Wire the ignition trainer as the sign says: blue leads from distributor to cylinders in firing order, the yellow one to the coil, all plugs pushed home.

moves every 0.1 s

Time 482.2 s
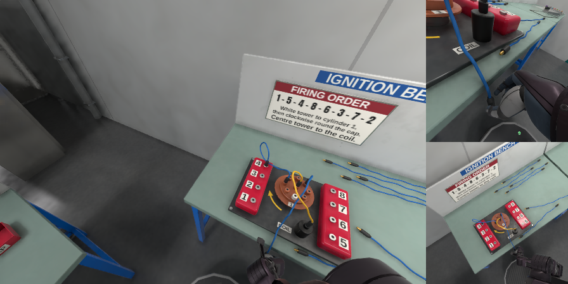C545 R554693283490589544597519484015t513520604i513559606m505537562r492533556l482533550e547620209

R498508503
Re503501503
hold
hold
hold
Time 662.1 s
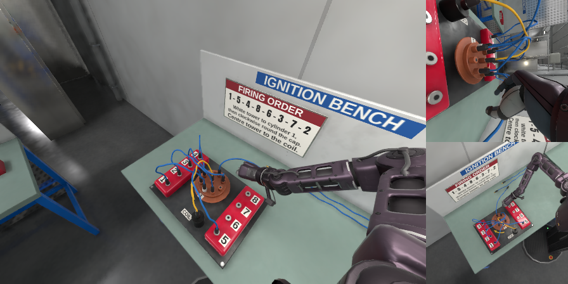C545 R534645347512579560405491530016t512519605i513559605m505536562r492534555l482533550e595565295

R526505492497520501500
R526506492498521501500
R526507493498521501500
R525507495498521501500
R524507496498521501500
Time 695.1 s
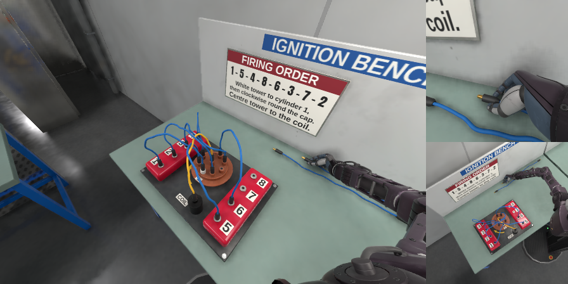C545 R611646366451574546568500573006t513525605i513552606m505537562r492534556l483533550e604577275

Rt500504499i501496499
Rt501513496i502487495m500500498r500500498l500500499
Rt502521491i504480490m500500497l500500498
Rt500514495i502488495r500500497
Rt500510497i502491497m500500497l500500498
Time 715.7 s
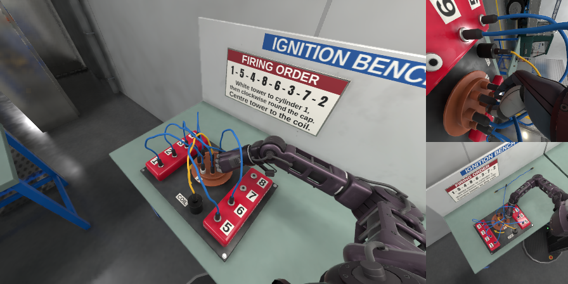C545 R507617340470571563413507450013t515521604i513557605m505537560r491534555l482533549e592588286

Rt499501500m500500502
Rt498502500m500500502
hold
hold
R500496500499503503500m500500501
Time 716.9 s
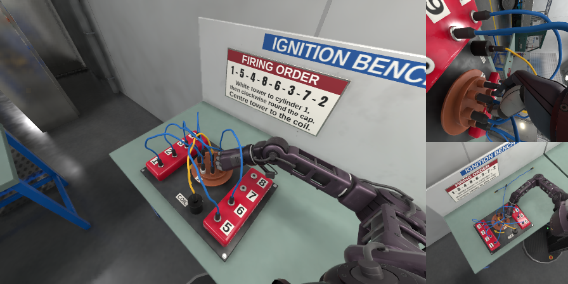C545 R508616340469571564410500456011t513522604i513557605m505537562r491534555l482533550e593588284

R500497500
Rt500505500i500495500
R500499500
R500501500t500505500i500495500
R500503500t500505500i501495500
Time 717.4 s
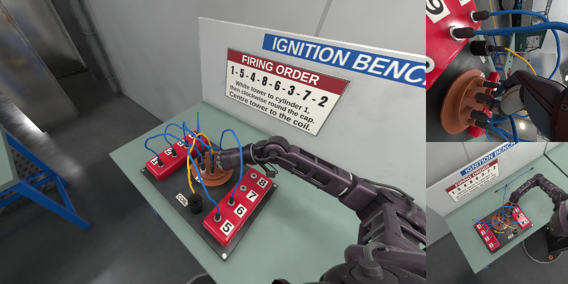C545 R508615341469571564410500456004t513527605i513552605m505537562r491534555l482533550e593587284

R500504500t500504500i501495500
Rt500499500i501495500
R499503499501500499500t501504499i500496499
R498503499501500498500t502510497i501491497m500500498r500500499l500500499
R498503499501500497500t502516494i502487494m500500497r500500497l501500498
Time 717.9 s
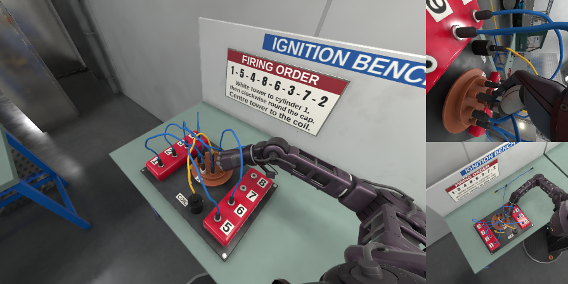C545 R508616341470570565410502456001t512528605i513549606m505537562r491534555l482533550e593588284

Rt503516494i503486494
Rm500500497l501500498
Rr500500498l501500498
Rt502515495i502485494m500500497r500500498l500500498
Rt502518493i502482492r500500498l500500498
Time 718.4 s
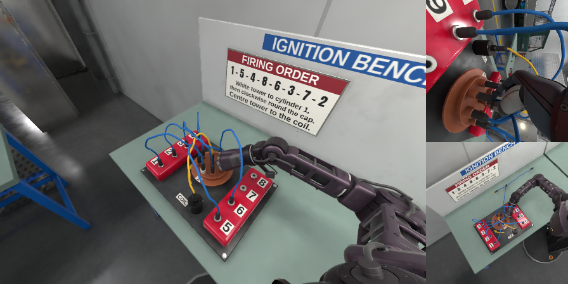C545 R508616341471570565410503456000t512530604i514548605m505537558r491534551l483533546e593588285

R499505500499500498500t504528487i504473486m500500497r500500498l500500498
R499508501499500497500t505531484i505470482r500501498
R501514502499500497500m500500498r500501498l500501499
R502519503t506531483i506470482m500500498r500501498l500501499
R502519503m500501498
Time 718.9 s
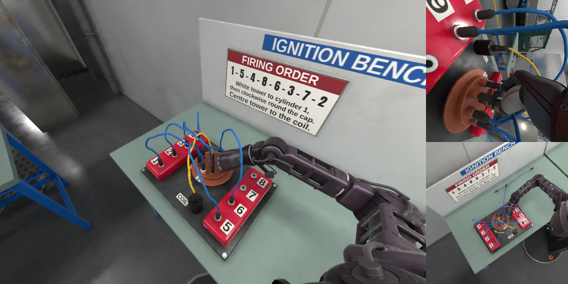C545 R508617342471570565410504456000t508533603i514547605m505537554r492535548l482534544e593588286

R503518503r500501499l500501499
Rt510523487r500501499
R505510495t510518491
hold
R504510495
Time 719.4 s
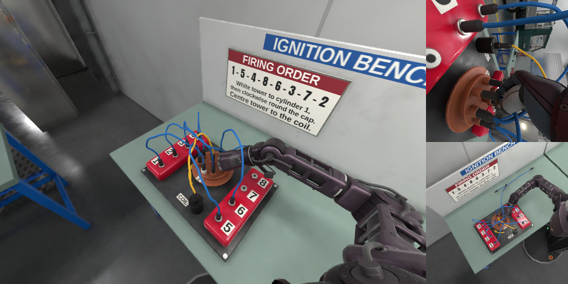C545 R509619343472570565410504456000t505542599i514546604m505538552r492536547l482535543e593589285

R502506495
R501502493
R500498493t509510496i504480490m500499502r500500501l500500501
R500496493t508494503i501497498m500500504r500498505l500499503
R500496493t507482505i499509501m500499508l500499504
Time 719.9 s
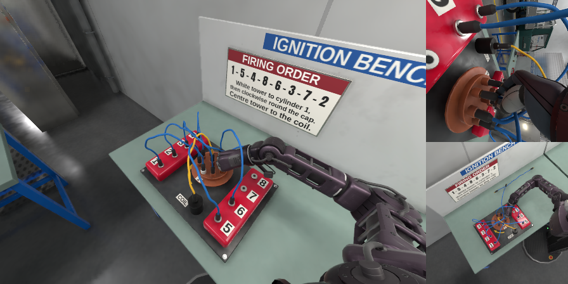C546 R508618341473571564410505456000t507540600i514546604m506537554r492535548l482534544e592589285

Rt507481504i499511501m500499506r500499507
R500498495t505483503i499510501m500500504r500500506
Rt503490501i499505500m500500502r500500505l500500501
Rt500498500i499501500m500500502r500500501l500500501
R499500500t499503500i500499500l500500501
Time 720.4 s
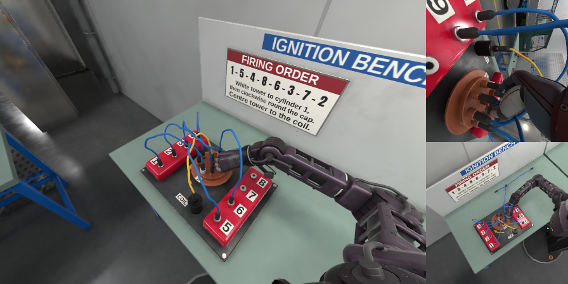C545 R508617341473572564410505456016t514518605i512558605m506537561r492534556l481533548e592588285

Rl501500501
R499500500t499503500l501499502
Ri500499500l500500501
Rl500500501
hold
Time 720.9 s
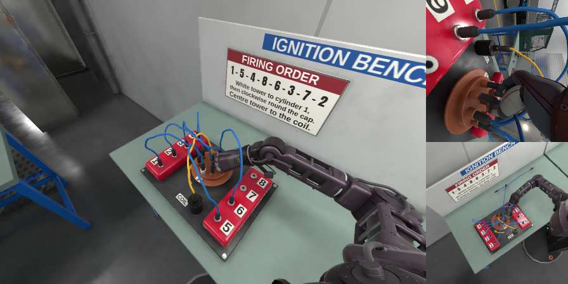C545 R508617341473572564410505456011t513522605i513556605m506537562r492534556l482533550e592588285

hold
R500496499500503503500
R500493499499506505500
R500494499499505504500
R499497499500502502500
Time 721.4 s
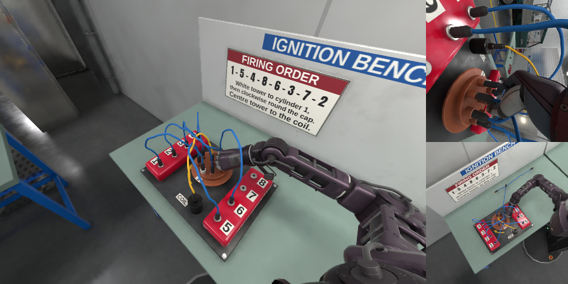C545 R508615341473571565408501461011t513522605i513556605m506537562r492534556l482533550e593588284

hold
hold
R500498498
R501498497t500506500i500495500
R501499497
R500501498t500506500i501494500
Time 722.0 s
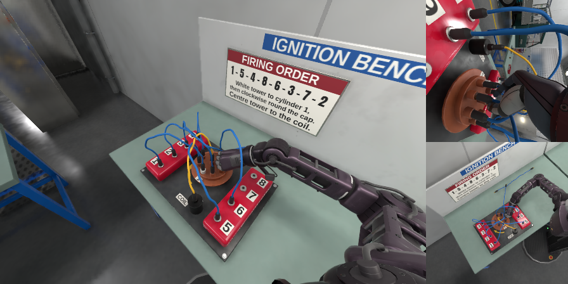C545 R508615340473571565408500461005t513526605i513553606m506537562r492534556l482533550e594588283

R500502499t500505500i501494500
R500503500t500501500i501494500
R500504500
R499504500t502507498i501494498r500500499
R499504501498500498500t503514495i502489495m500500498r500500497l500500498
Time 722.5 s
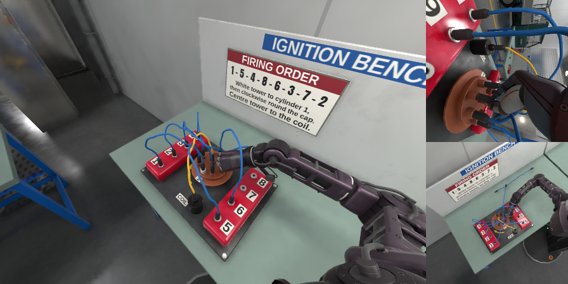C545 R509616340472570566408500461002t512528605i513548606m506537562r492534556l482533550e594588283

R498503501498500497500t503518493i503485493m500500497l501500498
R498503501498500497500t503517494
Rm500500497r500500498l501500498
Rr500500498
Rm500500497r500500498l500500498
hold
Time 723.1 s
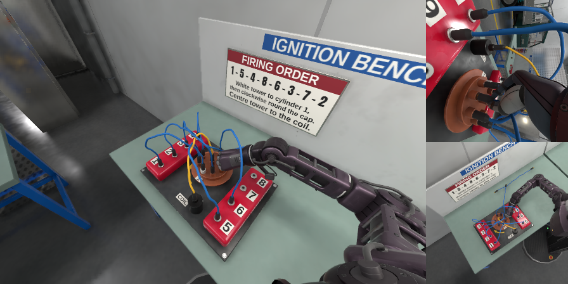C545 R508616340474572564408502461001t512529604i515548605m506537556r492534551l482533546e593588285

R499503500t502514495i501486495r500500499
R499501500t501507498i500494498m500500502r500500501l500500501
R498501500t501499500i499502500m500500505r500501503
R498500500t501496500i499505500m500500506r500500504l500501503
R499500499500500500500t500496500i498505500l500500503
R500500499501500502500t500496500l500500501
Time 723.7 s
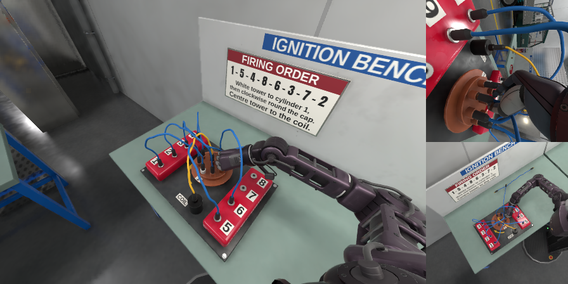C545 R508616340475572564408502461006t512526605i514553606m506537562r492534554l482534548e593588284

R500500499502500503500t500498500r500500501l500500501
Rt501500500l500500501
Rt500501500i500499500
Rl500499501
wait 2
R499498499
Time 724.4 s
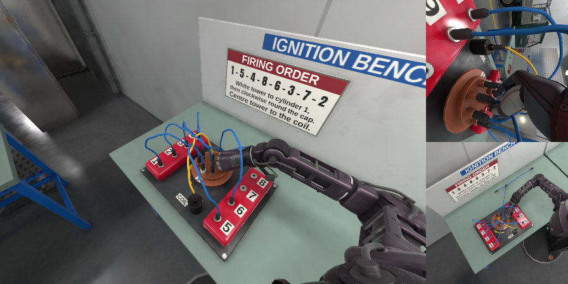C545 R508616340473571565408500461007t512525605i513553606m506537562r492534555l482533550e594588283

R499497499t500505500i501494500
R500499500
R500502500t500505500i501493500
R500503500t501500500i500494500
R499504500t501505499i501494498
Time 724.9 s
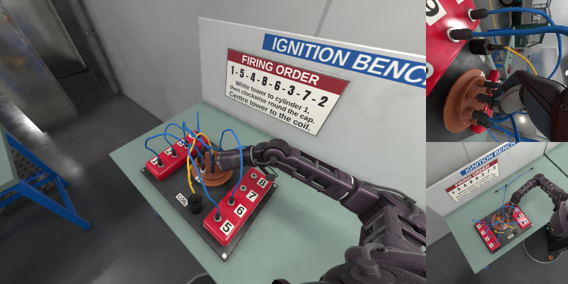C545 R509615340472570565408500461002t512528605i513548607m506537562r492534555l482533550e594588283

R498504500499500497500t502511496i502489495m500500498r500500498l501500498
R498504501499500495500t503517494i503486493m500500497
R498504501t503520493i504481492r500500497
Rm500500497l501500498
Ri503482493r500500498
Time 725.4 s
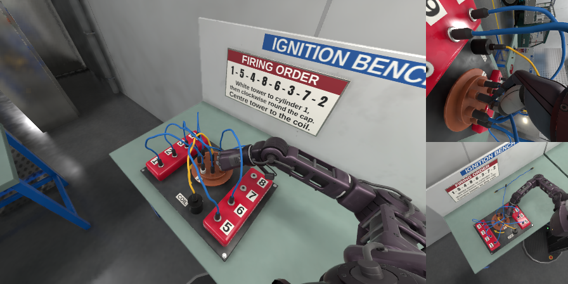C545 R508615341475572565408503461000t512529605i513547606m506537559r492534553l483533548e593588285

Rt503519494m500500497r500500498l500500498
hold
Ri501481492m500500497r500500498l500500498
hold
R500507500499500498500t503527488i502473486r499501498l500501498
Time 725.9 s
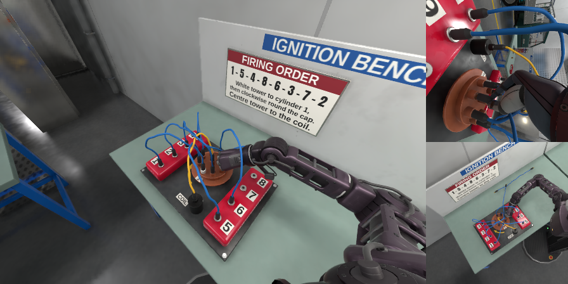C545 R508615341475571565408503461000t512529605i516547606m506537555r492533550l483533545e593588285

R499509500500500496500t505534482i505466479m500501499
R499513501500500495500t505535481i505465478m500501499
R501519503t506532484i507467481r500501499l500501499
R503522503t506527488i506472486
R503521504t506522492i505477490m500500501r500501500l500501500
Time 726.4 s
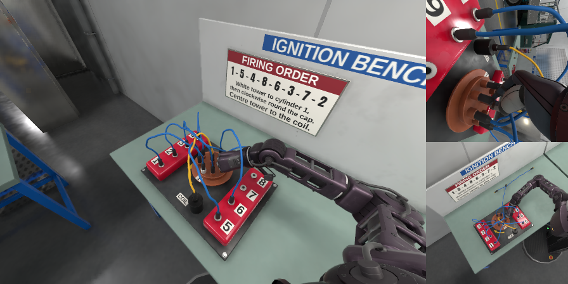C545 R508617341477571566408506461000t509530604i513548606m506538553r492535548l482534543e592589286

R503517504t505516495i503482493m500499502l500500501
R503516504t505510498i502487496m500499503r500500502l500500502
hold
R501511505t509512497i499484494m500500502r500499503l501499502
R499507505t509514496i502482494
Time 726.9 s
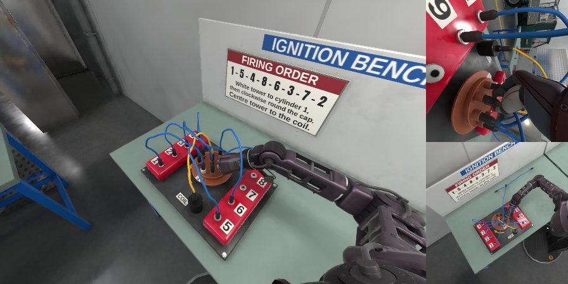C545 R509620341477572566408506461002t504529605i513550607m506537557r492535550l482534545e592590285

R497502505t509515496i503481494
R497497504t509514496i503484494m500500501l500500501
R496494503t508506498i501493497m500500503r500500502l500500501
R496494503t507497499i500503498m499500504r500500503l500500501
R497495502t505495500i499507499m499500504l500500501
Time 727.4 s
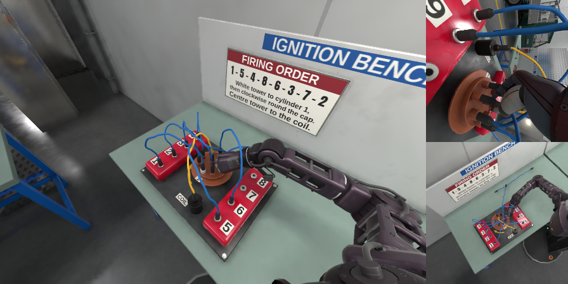C545 R508618340478573565408507461003t509527605i514549606m506537559r492534553l482533547e591589285

Rt503495500i499507499m500500502r500500502l500500501
Rm500500501l500500501
Rt500499500l500500501
R499500499i500501500l500500501
Ri500499500
hold
R499500498
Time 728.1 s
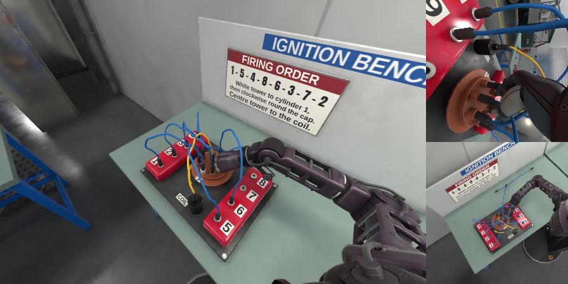C545 R508617340478572565408507461011t513522605i513556605m505537562r492534555l482533549e591589285

hold
Rl501500501
hold
hold
R513499490495500501500t500497500i500504500l500499500
R527499481489500502500
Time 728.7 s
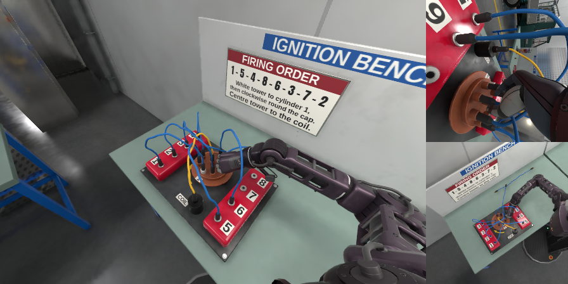C546 R509617339478574564408506461012t513522605i513557605m505537562r492534555l482533550e593588284

R540505478484501503500t500497500
R545511482481503504500
R548514486480506504500
R548512487481508504500
R547507487483512503500
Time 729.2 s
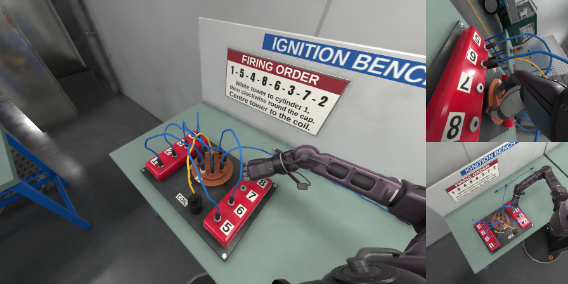C545 R533623329476589539405488470016t512519605i513560605m505537562r492534555l482532550e606574273

R544500487487515502500
R538492488491518501500
R532487489494520500500
R527484491497521499500
R524484493498521498500
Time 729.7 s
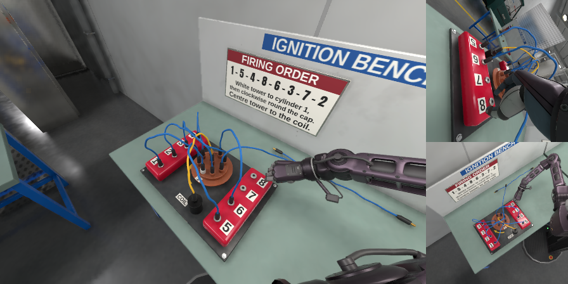C545 R551618324487593534401485503016t512519605i513560605m505537562r492534555l482532550e611545267

R523484494499521498500
R520486494499521498500
R518488495500521498500
R517491496500521498500
R517493498499521498500
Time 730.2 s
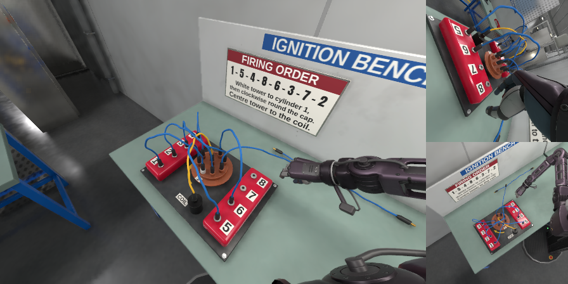C545 R562612321503594535408488538016t512519605i513560605m505537562r492534555l482532550e610529260

R517496499499521498500
R516499500498521499500
R516502501499521499500
R516504501498521499500e497493503
R517505503498521499500e496494507
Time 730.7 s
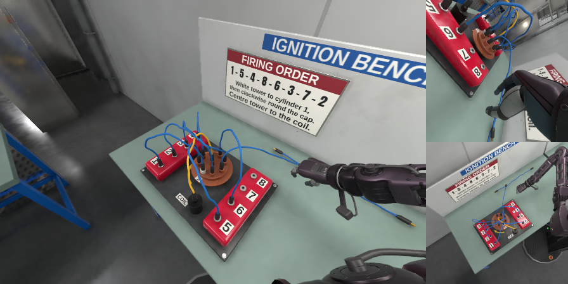C545 R571613321516594529428491568016t512519605i513560605m505537562r492534555l482532550e609524258

R517506505498521499500
R517506506498521499500
R518506508499521498500
R519505510499521497500
R519504512499521497500
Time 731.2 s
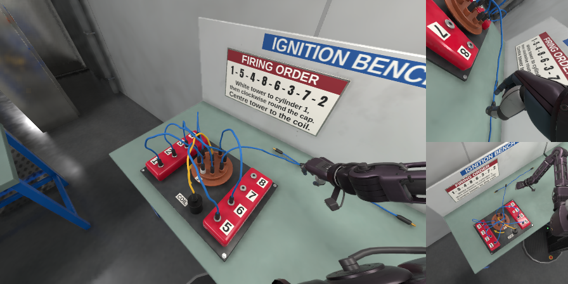C545 R581616325527594519456495590016t512519605i513560605m505537562r492534555l482532550e607523263

R520503514498521497500
R520501516498521496500
R521500518499521495500
R522500520499520494500e497507517
R522503521499519494500e498512518
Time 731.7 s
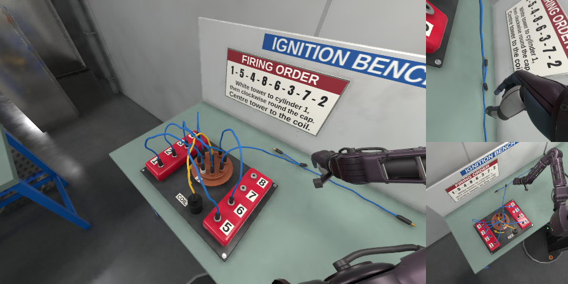C545 R592616333538592505490499599016t512519605i513560605m505537562r492534555l482532550e606525270

R518508518500516495500e500519516
R513513514500512496500
R507510507
R502504502500502499500
hold
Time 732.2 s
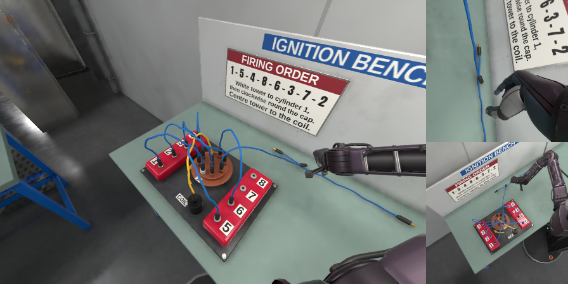C545 R597620337542591498504500600016t512519605i513560605m505537562r492534555l482532550e606533275

hold
R499500500
R499501504504499500500
R498502510511496498500
R496505518515493496500
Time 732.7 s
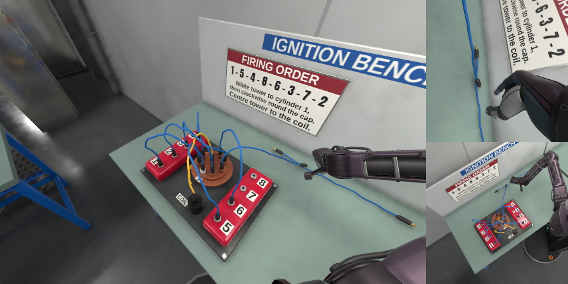C545 R597621340543590508500491600016t512519605i513560605m505537562r492534555l482532550e608536273

R495507524514492494500
R498508527511492493500e510577474
R498507527505490492500
R494507528499488492500
R494506525491491496500
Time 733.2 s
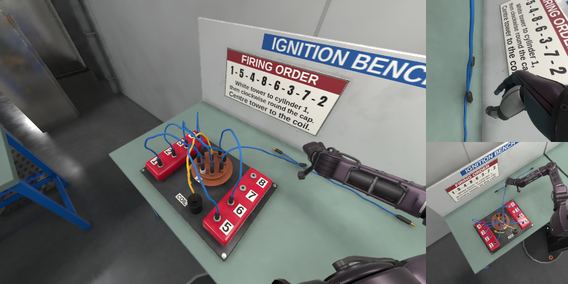C545 R595624354551583523483484597016t512519605i513560605m505537562r492534555l482532550e610568265

R496506522486495501500
R499510515486498503500
R500516509490499503500
R500513504495500502500
hold
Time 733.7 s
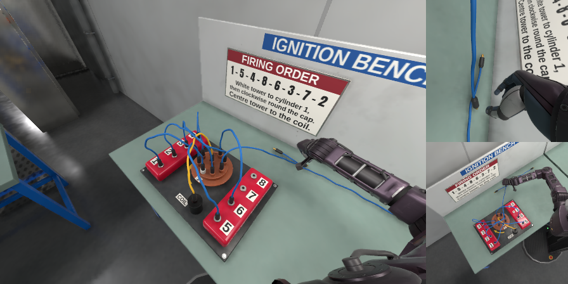C545 R595630359547588510481500598016t512519605i513560605m505537562r492534555l482532550e605577271

hold
R499499499500500500500
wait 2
R501512500500501500500t500505499i500498500
R503524500500502499500t501511498i501492499m500500498r500500499l500501499
R503530500t500505499i500497499m500499500r500499500l500501500
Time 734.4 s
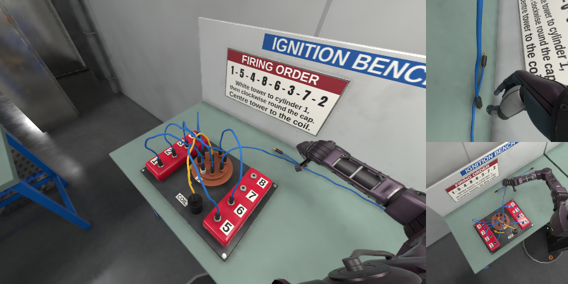C545 R596634359547588509482500598010t513524604i513557605m505537562r492534555l482533550e604580272

R502526500t500497500i500501500m500500501r500500501
R501520499r500500501l500500501
R501515499t500496501i499502501
R500508500
R499503500
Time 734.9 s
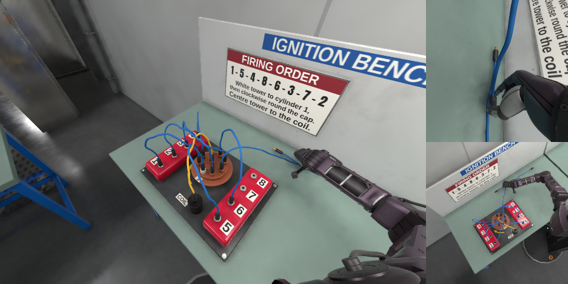C545 R597644359547588509482500598014t513521604i513558605m505537563r492534556l482533550e601586271

hold
hold
hold
hold
R500498500
hold
